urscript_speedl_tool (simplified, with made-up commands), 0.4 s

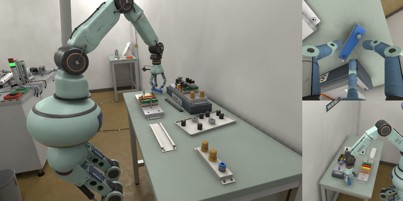R 28 339 1179, 0 100 0, 73 0 68, 47, tips 0 -32 147, 27 16 146, -27 15 146. Base. Camera 390, -2 35 94, 100 4 0

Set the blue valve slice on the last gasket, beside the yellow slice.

speedl(in_tool([0.001, 0.000, 0.023, 0.00, 0.00, 0.00]), a=5)
rq_move(165)
set_thumb([0.000, 0.000, 0.000])
set_index([0.000, 0.000, 0.000])
set_middle([0.000, 0.000, 0.000])
set_base([0.000, 0.000, 0.000])
